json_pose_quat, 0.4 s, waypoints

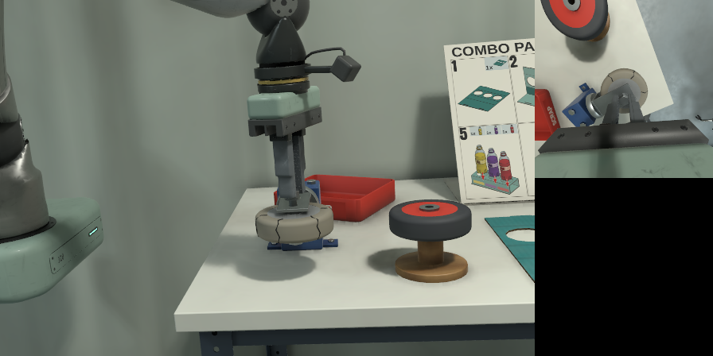R 532 -160 119, 1 0 -100, -39 -92 0, 16. Camera 599 -936 304, -12 97 -22, 99 11 -8
{"arm": {"position": [0.532, -0.160, 0.119], "rotation": [0.002, 0.981, -0.196, 0.003], "gripper": 0.016}}

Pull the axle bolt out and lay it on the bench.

{"arm": {"position": [0.532, -0.161, 0.131], "rotation": [0.001, 0.982, -0.188, 0.002], "gripper": 0.000}}
